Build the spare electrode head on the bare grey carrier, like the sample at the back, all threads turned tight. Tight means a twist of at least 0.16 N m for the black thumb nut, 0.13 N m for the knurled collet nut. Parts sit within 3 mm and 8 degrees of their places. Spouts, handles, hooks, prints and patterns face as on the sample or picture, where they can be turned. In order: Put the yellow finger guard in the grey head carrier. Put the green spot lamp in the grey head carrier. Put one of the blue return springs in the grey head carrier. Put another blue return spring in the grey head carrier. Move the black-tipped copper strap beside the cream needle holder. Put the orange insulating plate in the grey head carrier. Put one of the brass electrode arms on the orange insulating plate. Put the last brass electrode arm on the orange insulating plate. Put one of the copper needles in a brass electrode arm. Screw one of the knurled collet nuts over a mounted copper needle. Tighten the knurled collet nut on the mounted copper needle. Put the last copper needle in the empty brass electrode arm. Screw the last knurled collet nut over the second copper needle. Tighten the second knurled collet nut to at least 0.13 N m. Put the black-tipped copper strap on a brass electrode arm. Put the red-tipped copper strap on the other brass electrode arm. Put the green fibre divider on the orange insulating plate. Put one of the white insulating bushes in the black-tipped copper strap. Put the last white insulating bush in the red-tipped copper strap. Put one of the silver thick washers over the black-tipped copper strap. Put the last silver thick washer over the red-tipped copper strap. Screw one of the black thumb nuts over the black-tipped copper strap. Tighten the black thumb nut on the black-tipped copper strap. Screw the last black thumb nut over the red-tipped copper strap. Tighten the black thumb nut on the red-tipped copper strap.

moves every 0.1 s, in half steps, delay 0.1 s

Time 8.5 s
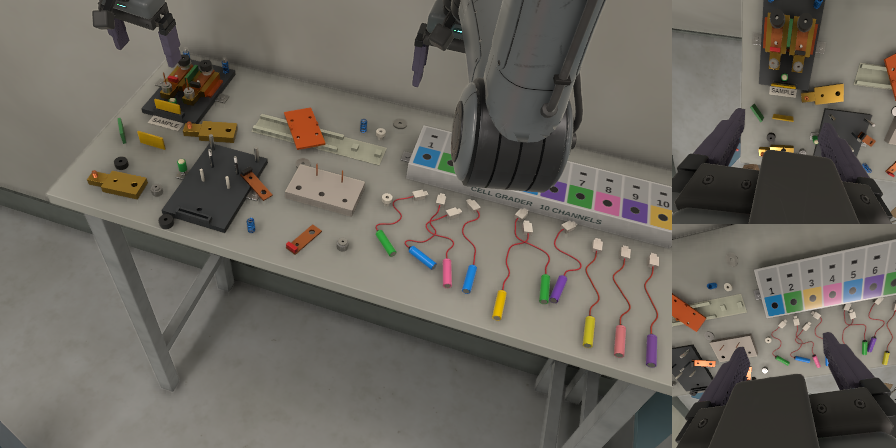C550 R548650449500600500594500466094e541592359 L421661479501600509593503462094e374574414

L475510468486494501500e488488513
L486506478490496502500e494494509
L494502491
hold
hold
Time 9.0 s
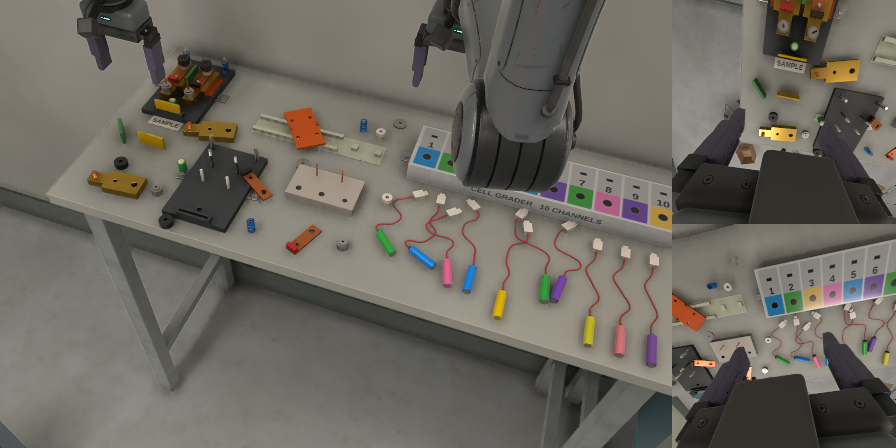C550 R548650449500600500594500466094e541592359 L417663473500600500594500466094e372572416

hold
B500496500
B500485500
B500471500
B499458501
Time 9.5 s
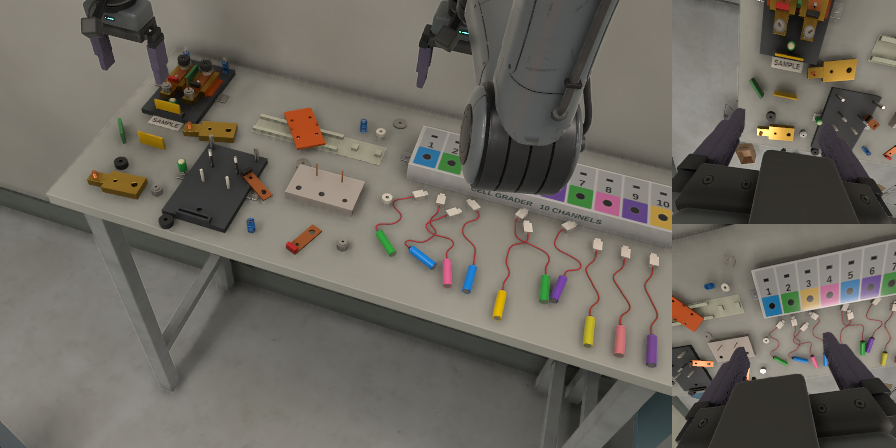C550 R553650447500600500594500466094e548592356 L422663471500600500594500466094e378572414

B499448501
B499443501
B500442500
B500445500
B500452501
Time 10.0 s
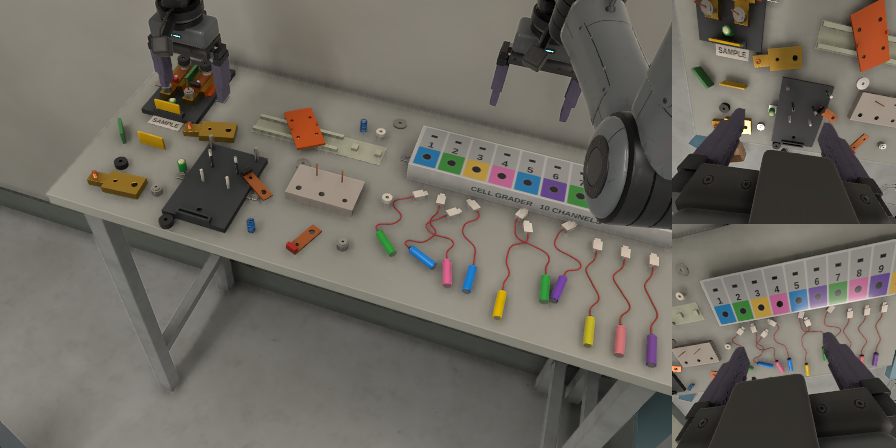C550 R583650436500600500594500467094e576592346 L451663460500600500594500466094e406572403

B499462501
B499474500
B500489500
hold
hold
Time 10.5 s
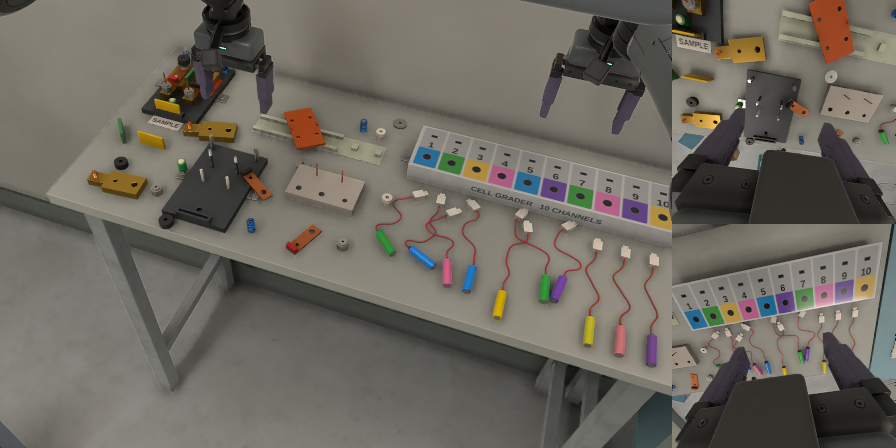C550 R594650432500600500594500467094e587592342 L462663456500600500594500466094e418572399

hold
hold
hold
hold
R500504500 L500504500
R500514500e500514500 L500514500e500514500
